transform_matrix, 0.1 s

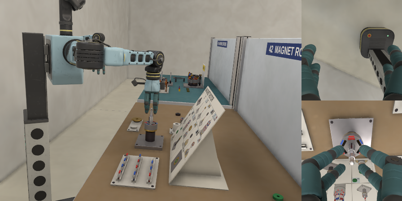R 343 -415 1010, 0 0 -100, 53 85 0, 24, tips 18 -20 131, 19 20 131, -19 19 131, -19 -19 131. L 310 350 1076, 0 0 -100, 0 -100 0, 112, tips 19 66 131, 19 -66 131, -19 -66 131, -19 66 131. Base. Camera -156 -1408 1314, 43 87 -23, 90 -43 5
right matrix: -0.847 0.531 0.005 0.343 0.531 0.847 0.000 -0.415 -0.004 0.002 -1.000 1.010; gripper: 0.024; thumb: 0.018 -0.020 0.131; index: 0.019 0.020 0.131; middle: -0.019 0.019 0.131; ring: -0.019 -0.019 0.131
left matrix: 1.000 0.000 -0.001 0.310 0.000 -1.000 0.002 0.350 -0.001 -0.002 -1.000 1.076; gripper: 0.112; thumb: 0.019 0.066 0.131; index: 0.019 -0.066 0.131; middle: -0.019 -0.066 0.131; ring: -0.019 0.066 0.131
base: 0.000 0.000 0.000

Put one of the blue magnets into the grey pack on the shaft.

right matrix: -0.847 0.531 0.001 0.337 0.531 0.847 0.001 -0.433 0.000 0.001 -1.000 1.044; index: 0.019 0.021 0.131; middle: -0.019 0.020 0.131
left matrix: 1.000 0.000 -0.001 0.310 0.000 -1.000 0.001 0.350 -0.001 -0.001 -1.000 1.076
